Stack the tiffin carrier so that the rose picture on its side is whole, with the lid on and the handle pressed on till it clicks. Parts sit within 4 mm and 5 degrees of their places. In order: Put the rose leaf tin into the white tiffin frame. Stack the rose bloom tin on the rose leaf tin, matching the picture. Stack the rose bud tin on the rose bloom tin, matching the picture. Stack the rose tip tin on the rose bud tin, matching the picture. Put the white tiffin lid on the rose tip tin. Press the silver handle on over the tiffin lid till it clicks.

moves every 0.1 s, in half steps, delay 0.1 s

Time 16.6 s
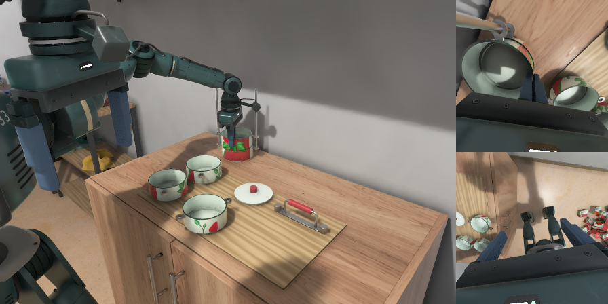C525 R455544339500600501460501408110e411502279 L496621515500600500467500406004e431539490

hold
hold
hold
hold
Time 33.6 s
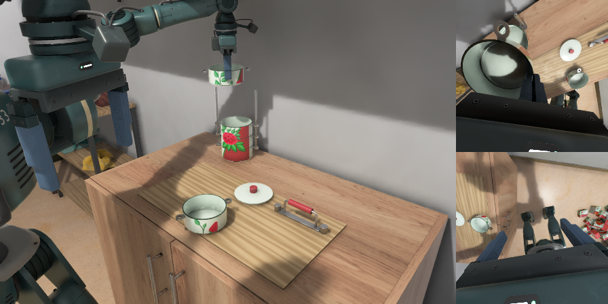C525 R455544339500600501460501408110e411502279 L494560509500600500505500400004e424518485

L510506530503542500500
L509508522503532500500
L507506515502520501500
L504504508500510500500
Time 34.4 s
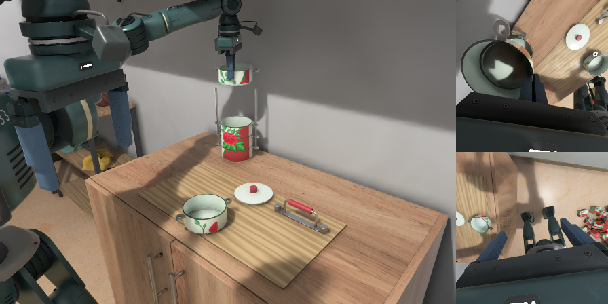C525 R455544339500600501460501408110e411502279 L497562516500600500474500403004e430523485

L499510502500502500500
L496522502500504500500
L496540502500504500500e487510508
L496552502e486512509
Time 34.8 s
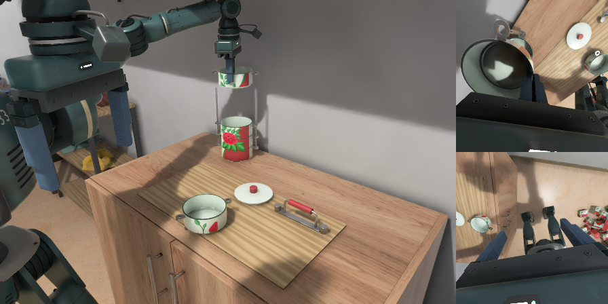C525 R455544339500600501460501408110e411502279 L496565516500600500472500404004e429524486

L498552503500502500500e488514509
L499544502
L500536500
L500534500
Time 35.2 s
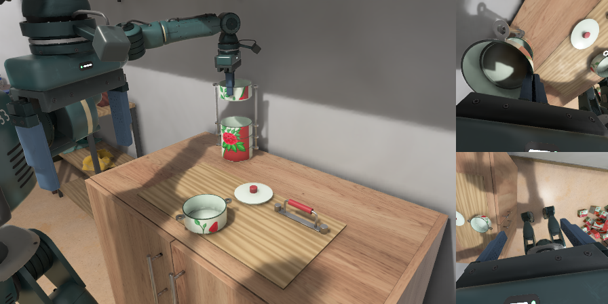C525 R455544339500600501460501408110e411502279 L496576516500600499471499404004e427526488

L499544502
L499558502
L499566502
L499566502
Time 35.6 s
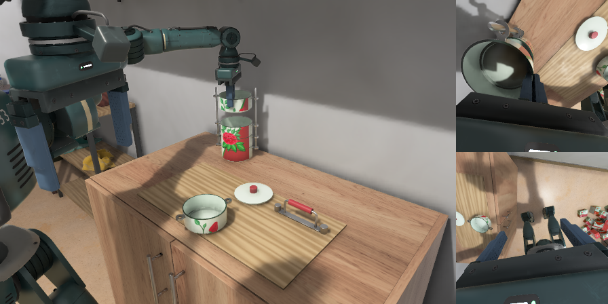C525 R455544339500600501460501408110e411502279 L496587516500600499471499404004e426529489

L499552502
L499536502
L500524500
L500516500
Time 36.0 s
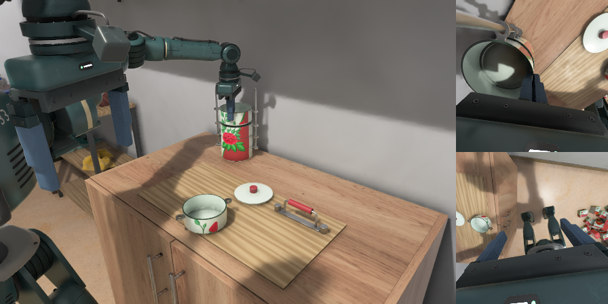C525 R455544339500600501460501408110e411502279 L496597516500600499470499404004e426532490

L500508500
hold
hold
L500502500502500501520
hold
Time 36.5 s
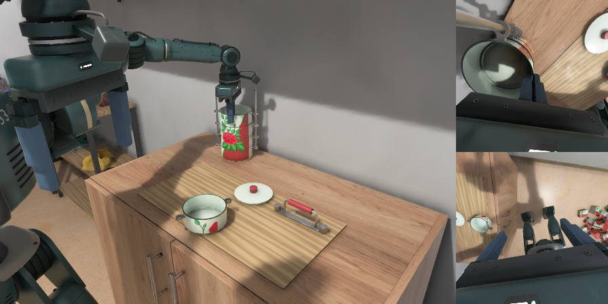C525 R455544339500600501460501408110e411502279 L496599516501600499471500404004e426533490

hold
hold
L500498500
L500490500
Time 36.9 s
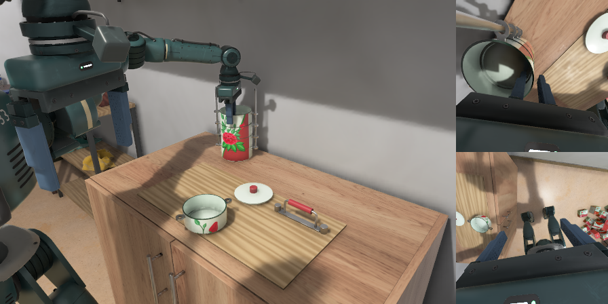C525 R455544339500600501460501408110e411502279 L496599516500600500471500404024e426533490

L498476499
L499456494500498500500
L499442484
L495456449500492500500e479466495
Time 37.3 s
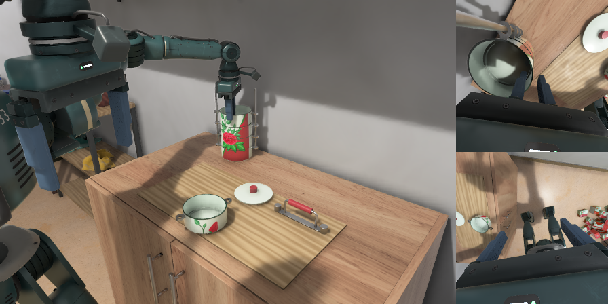C525 R455544339500600501460501408110e411502279 L496594516500600500471500404024e426531489

L491484411498484499500
L487502393498480499500
L488510392500480500500
L489518390499480502500
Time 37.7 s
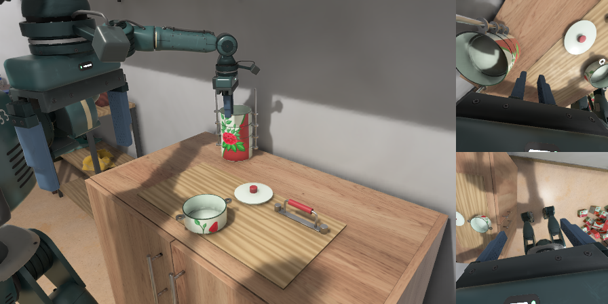C525 R455544339500600501460501408110e411502279 L494588500501600500481500402024e420524488

L488524392497478500500
L488530394498476499500
L489536397498476499500
L489542397497474500500
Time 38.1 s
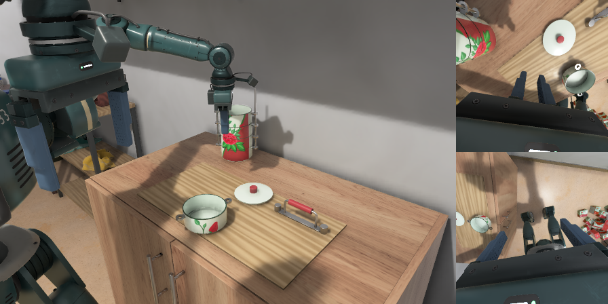C525 R455544339500600500460501408110e411502279 L491593477501600501497501400024e418521487

L489544397497474500500
L489546400499474502500
L489546400500472500500
L489546400498472499500
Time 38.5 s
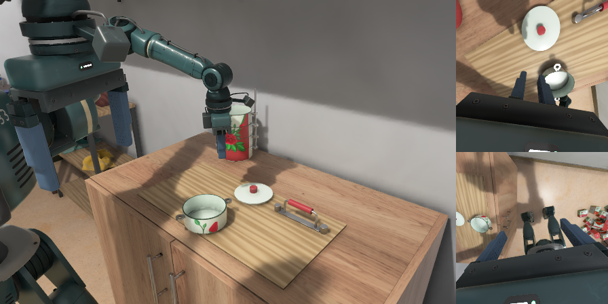C525 R455544339500600500460501408110e411502279 L488602455500600500516500401024e425523487

L488546399498474499500
L487544403499474502500
L487544406499474502500
L489540414500476500500
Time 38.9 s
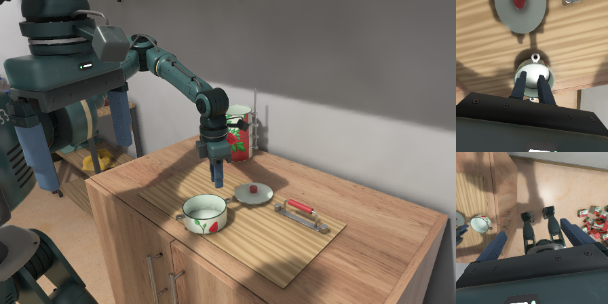C525 R455544339500600500460501408110e411502279 L485612433500600501535500406024e437537487

L491534428500480500500
L494524451500486500500
L497514470500492500500
L498506486498496499500
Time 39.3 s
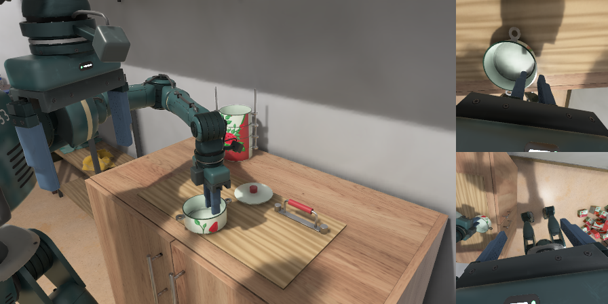C525 R455544339500600501460501408110e411502279 L484619418500600501548501413024e446563483

hold
hold
L503508500
L507520500
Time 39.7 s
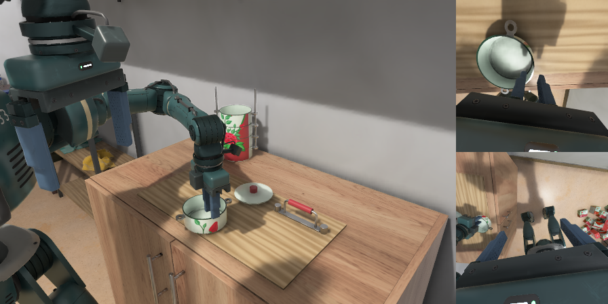C525 R455544339500600501460501408110e411502279 L483619416501600500550500413024e447565482

L506534502
L503542502
L502536501
L500524500
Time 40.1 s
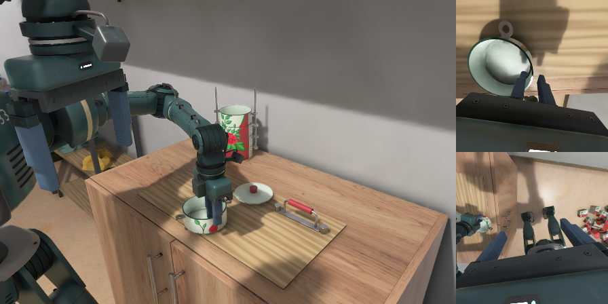C525 R455544339500600501460501408110e411502279 L484626416500600500550500413024e447568482

L500512500
L500504500
hold
hold
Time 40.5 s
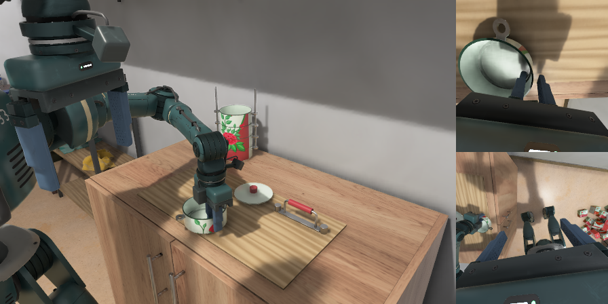C525 R455544339500600501460501408110e411502279 L484629416500600500550500413024e447569481

L500500500502500501476
hold
hold
hold
hold
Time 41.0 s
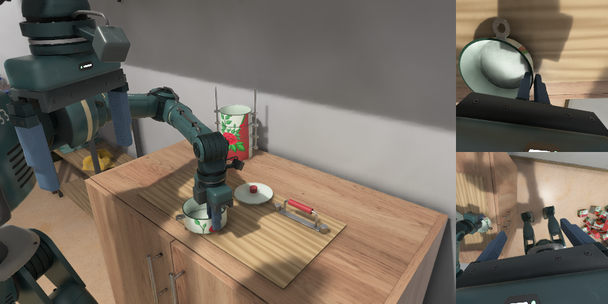C525 R455544339500600501460501408110e411502279 L484629416500600501550501413005e447570481

hold
L500494500
L500484500
L501466506500502500500
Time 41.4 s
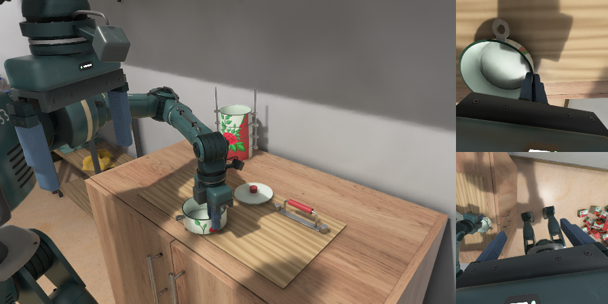C525 R455544339500600501460501408110e411502279 L484629416500600500550500413004e447570481

L502446514500504500500
L505434534499508502500
L507428558500514500500
L509430576500518500500
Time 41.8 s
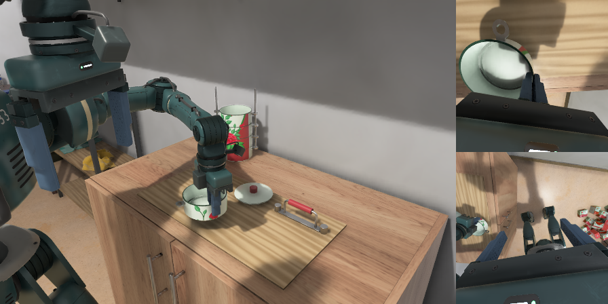C525 R455544339500600501460501408110e411502279 L485619420500600500547500412004e445561484

L510434584500520500500
L512436588500518500500
L512436588503518500500
L511438590503520500500
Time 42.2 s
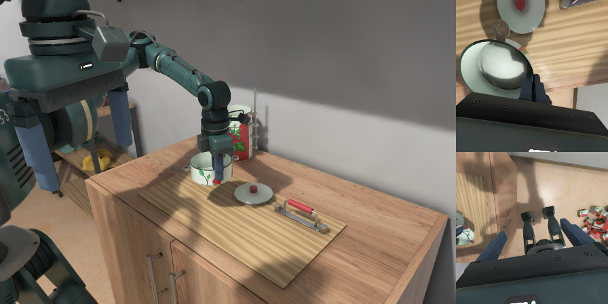C525 R455544339500600501460501408110e411502279 L487605437500600499535499406004e434529486

L508440590502522501500
L509440589502522501500
L509440589502520501500
L511438590502520501500
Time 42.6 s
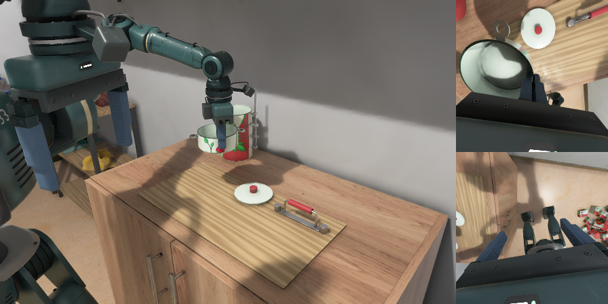C525 R455544339500600501460501408110e411502279 L489592457500600500520500402004e422520486

L509438589503520500500
L509440589503520500500
L509440589500522500500
L510442587500522500500
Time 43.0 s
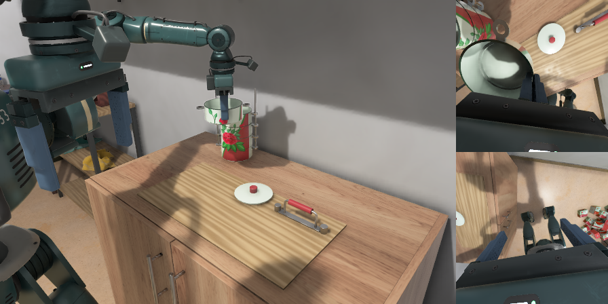C525 R455544339500600501460501408110e411502279 L492578476500600500505500400004e417519486

L511444590503520500500
L510450594503522500500
L510458597502522501500
L511468593502520501500
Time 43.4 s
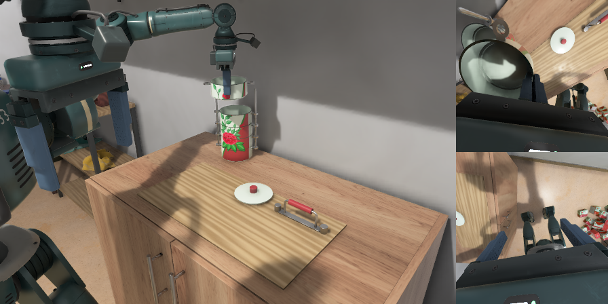C525 R455544339500600501460501408110e411502279 L494567496500600499489499401004e420520487

L511480580503518500500
L508488560503514500500
L505494541503510500500
L503498522
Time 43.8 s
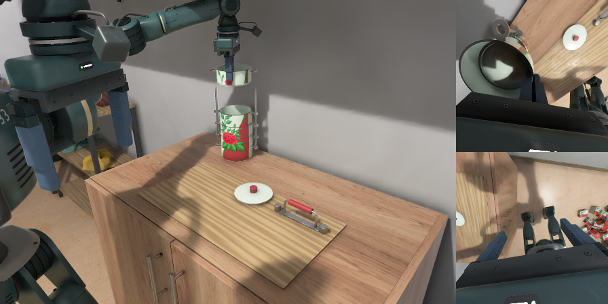C525 R455544339500600501460501408110e411502279 L496562513500600499476499403004e428523486

L503500510
hold
hold
hold
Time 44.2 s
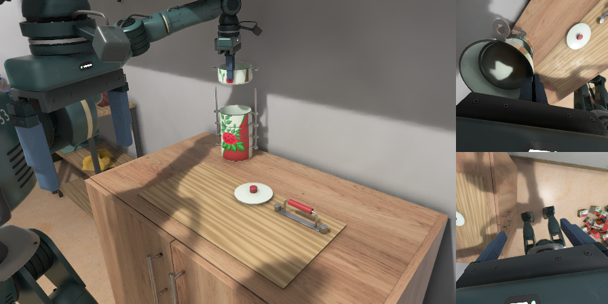C525 R455544339500600501460501408110e411502279 L496562516500600500474500403004e430524485

L498508499
L497520500500502500500e495502504
L498538503500504500500e491508506
L496552505
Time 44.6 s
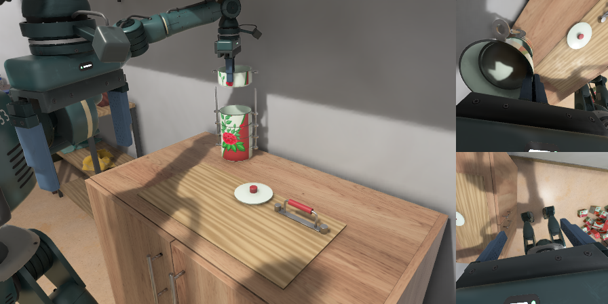C525 R455544339500600501460501408110e411502279 L496565516500600500473500404004e429524486

L499554502
L499546502
L500536500
L500532500
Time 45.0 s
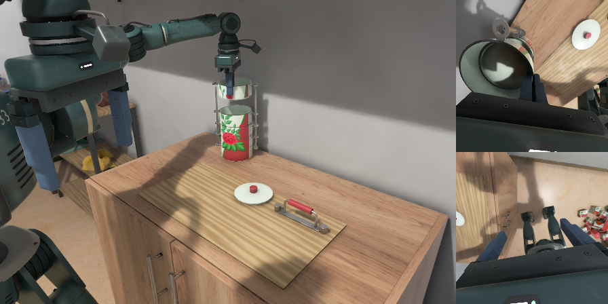C525 R455544339500600501460501408110e411502279 L496576517500600500472500404004e427528488

L500538500
L499542502
L499538502
L500530500502500501500
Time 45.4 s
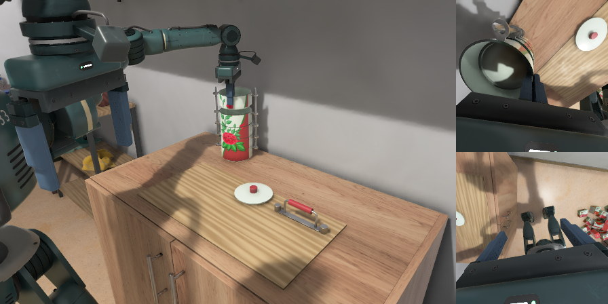C525 R455544339500600501460501408110e411502279 L496584517500600500472500404004e426530489

L500522500
L499516502
hold
hold
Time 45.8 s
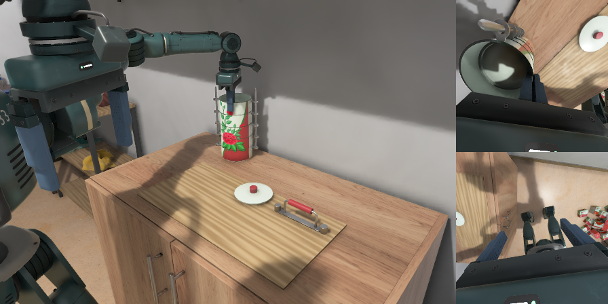C525 R455544339500600501460501408110e411502279 L496589517500600500472500404004e426531489

L500502500
hold
L500502500500500500538
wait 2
L500500500
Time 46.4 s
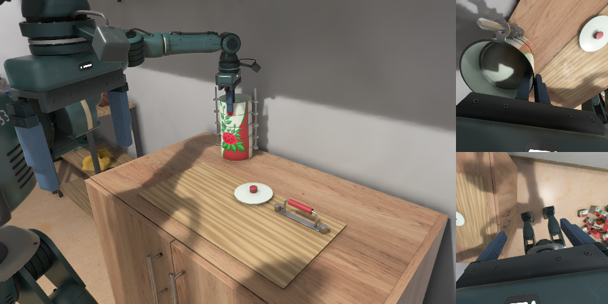C525 R455544339500600501460501408110e411502279 L496589517500600500472500404011e426531489

hold
hold
L500498500
L500490500
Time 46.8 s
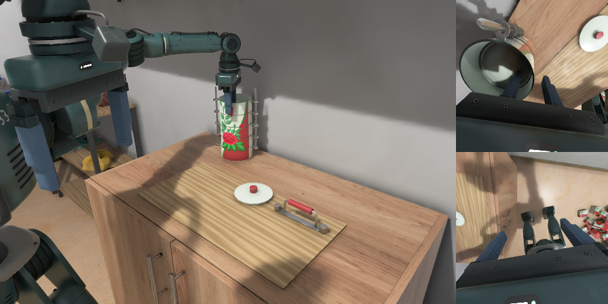C525 R455544339500600501460501408110e411502279 L496589517500600500472500404042e426531489

L500476500
L500454500
L502438494500502500500
L509446464500516503500e503480492
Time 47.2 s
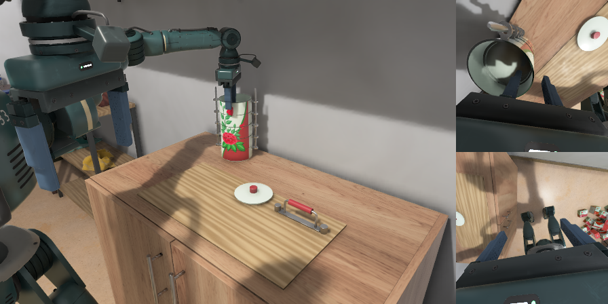C525 R455544339500600501460501408110e411502279 L496584517500600500472500404042e426530489

L515470432501532506500
L520510415502544507500
L520544413504550508500
L520566415504552508500
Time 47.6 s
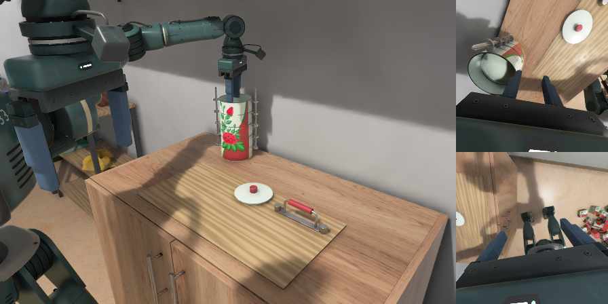C525 R455544339500600501460501408110e411502279 L499577505497600502453501412042e427528488

L519572420504552508500
L517574423504552505500
L517576426505550504500
L519578424506550505500
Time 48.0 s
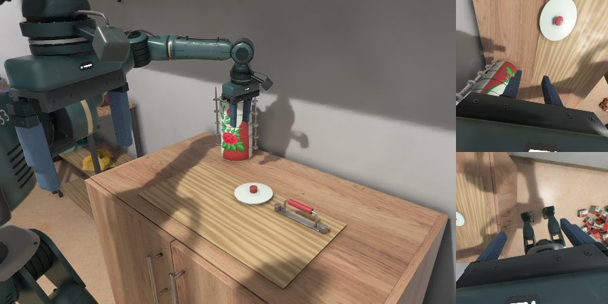C525 R455544339500600500460501408110e411502279 L503592487494599508422500437042e431533488

L520576425506550505500
L519576427506550505500
L518574429506550502500
L516566435506544502500
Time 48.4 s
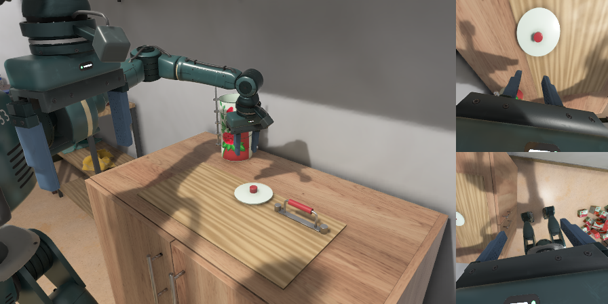C525 R455544339500600501460501408110e411502279 L507609470495599516404500471042e439544487

L514552448504536501500
L509538464503524500500
L505522479503514500500
L503510490
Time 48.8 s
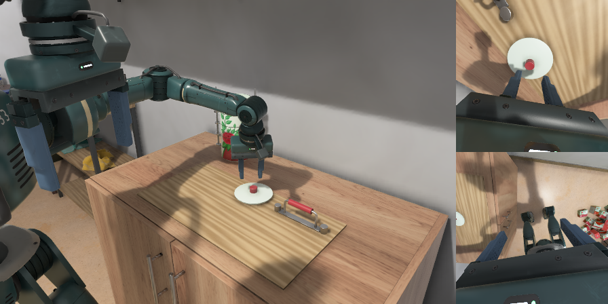C525 R455544339500600501460501408110e411502279 L510620459500598520400500498042e445556485

L502502497500502500500
L500500500
hold
hold
L505506504
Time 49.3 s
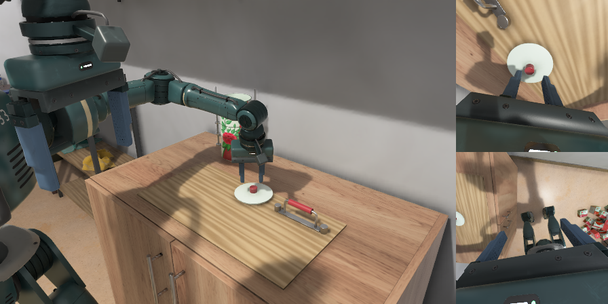C525 R455544339500600501460501408110e411502279 L510621457500598521400500501042e445558484

L508516506
L507528508
L504536508
L502532507
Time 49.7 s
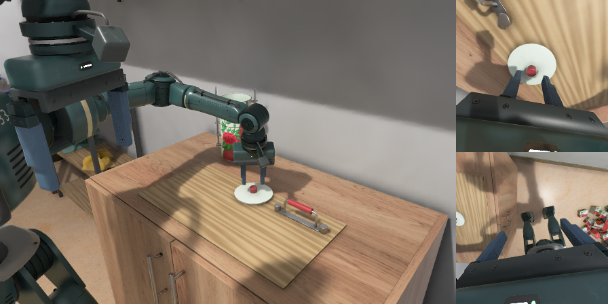C525 R455544339500600501460501408110e411502279 L511625458500598521400500501042e446560484

L501522506
hold
hold
L500500500
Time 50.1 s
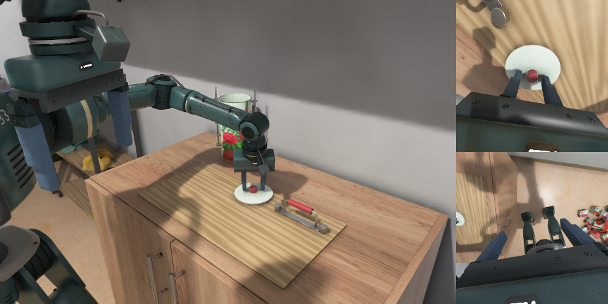C525 R455544339500600501460501408110e411502279 L511630459500598521400500501042e446562483

hold
L500500500500500500460
L500500500500500500460
L500500500500500500460
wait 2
L500500500500500500464
hold
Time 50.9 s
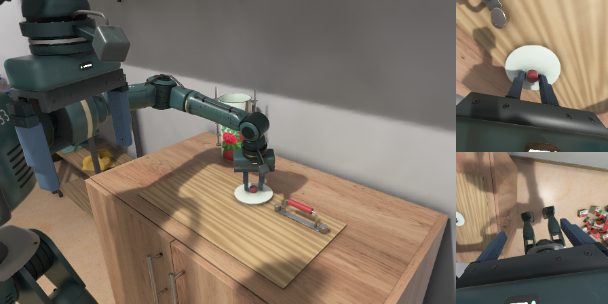C525 R455544339500600501460501408110e411502279 L511630459500598521400500501027e446562483

hold
L500498500
L500490500
L499476502
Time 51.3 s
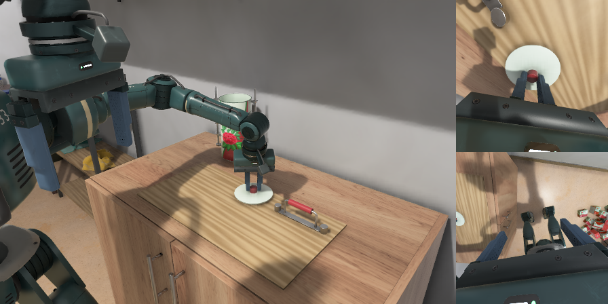C525 R455544339500600501460501408110e411502279 L511630459500598521400500501022e446562483

L500454507
L498434516
L495422534
L492414551
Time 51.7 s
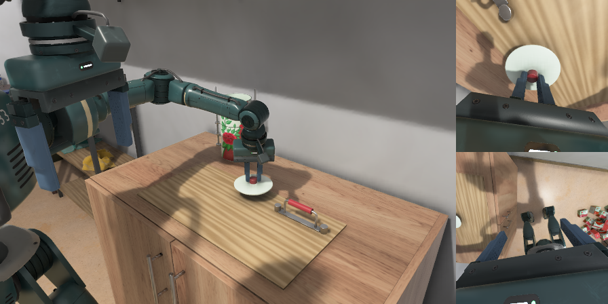C525 R455544339500600501460501408110e411502279 L511621461500598521400500501022e445557485

L489414562
L487414568
L487416568
L487416568
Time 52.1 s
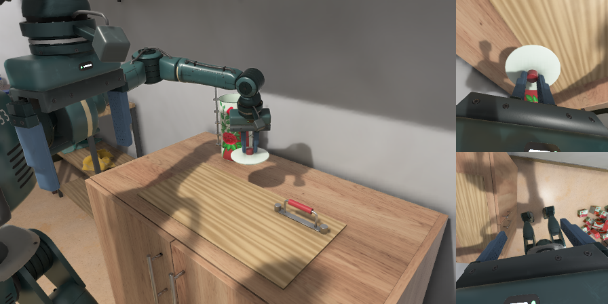C525 R455544339500600501460501408110e411502279 L509603474500598521400500501022e438542487

L486418569
L487418568
L486418569
L487422572
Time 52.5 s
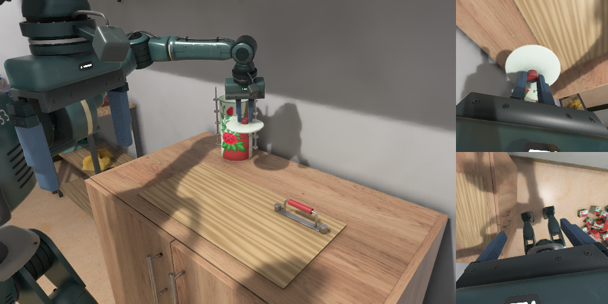C525 R455544339500600501460501408110e411502279 L506584489500598520400500501022e432532488

L487430578
L485440584
L483452594503498500500
L480468597
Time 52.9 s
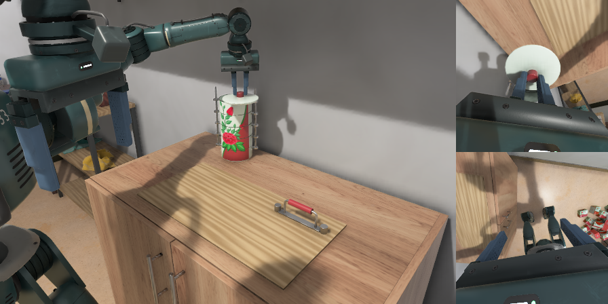C525 R455544339500600501460501408110e411502279 L504571504500598520400500501022e430529487

L483486587
L487498575
L492502551
L495502531
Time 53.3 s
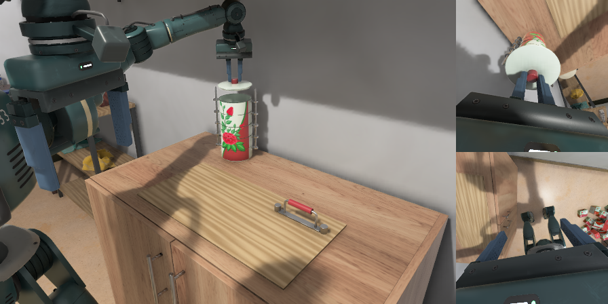C525 R455544339500600501460501408110e411502279 L499565525500598520400500500022e432529487

L498502513
hold
hold
L500500500
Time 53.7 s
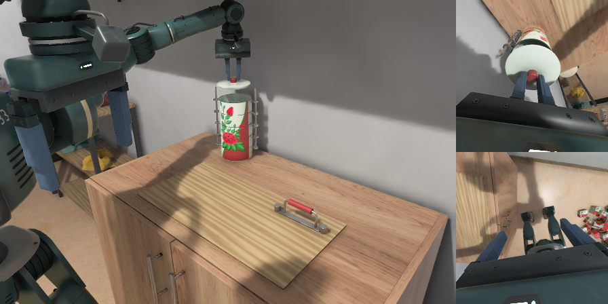C525 R455544339500600501460501408110e411502279 L499566529500598521400500500022e433529487

L500500500
L503510502
L506522505
L506536505
L504544505
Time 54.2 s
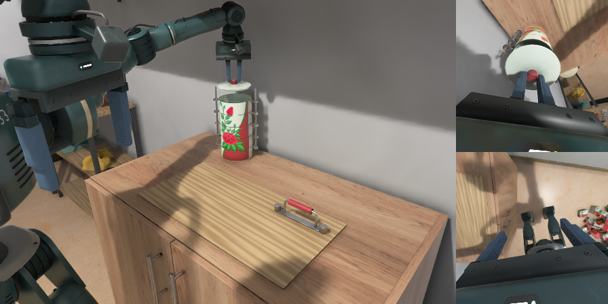C525 R455544339500600501460501408110e411502279 L500568530500598521400500500022e433531487

L500540503
L500530500
L500520500
L500516500
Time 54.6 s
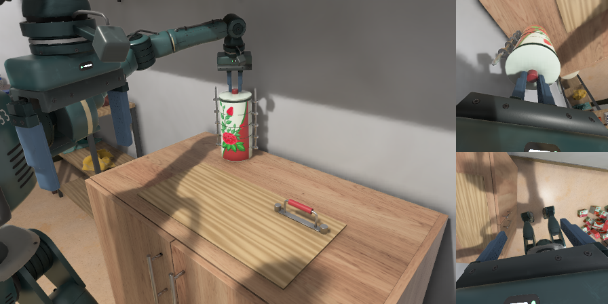C525 R455544339500600501460501408110e411502279 L500576530500598521400500500022e432534488

L500510500
hold
hold
L502500501
hold
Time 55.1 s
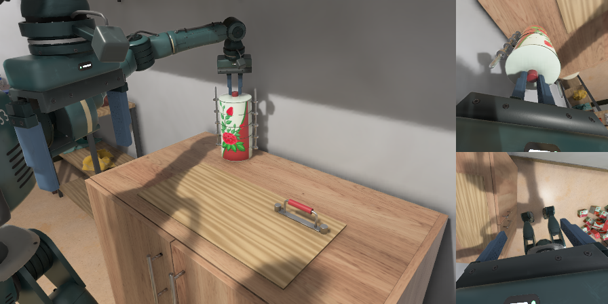C525 R454544339500600501460501408110e411502279 L500578530500598521400500500022e432534488

hold
hold
L500502500500500500516
hold
L500500500
